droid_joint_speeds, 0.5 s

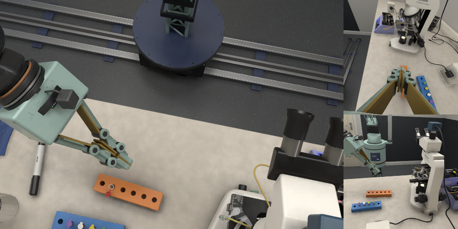R joints 14 41 99 57 52 47, 878 18 167, 23 62 -75, 96 -25 9, 0. Torso joints 162. Camera 977 135 833, -31 -5 -95, -20 98 2

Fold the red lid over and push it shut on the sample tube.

[0.15, 0.42, -0.52, 0.08, 0.43, 0.05, 1.00, 0.000]
